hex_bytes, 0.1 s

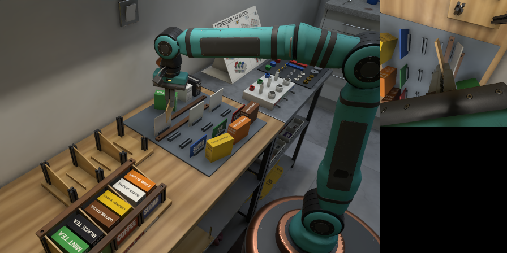R -38 618 919, 1 100 0, -98 1 21, 3. Camera 780, 3 62 79, 100 -5 0

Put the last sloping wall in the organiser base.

8498B27E87FB7F667AFFC
